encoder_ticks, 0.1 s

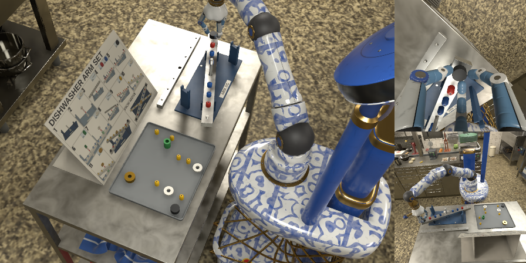R joints 49 52 6 52 -5 75 125, 479 -445 83, 0 0 -100, -98 -18 0, 29, tips 0 -24 146, 14 17 145, -18 14 146. Torso joints 524. Base. Camera 82 838 1360, 18 -53 -83, -93 -37 3
2610,2644,2115,2645,1996,2905,3468,29,0,-24,146,14,17,145,-18,14,146,524,0,0,2048

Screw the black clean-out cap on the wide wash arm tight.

2609,2627,2119,2607,1995,2960,3432,32,0,-25,146,16,17,145,-18,14,146,524,0,0,2048
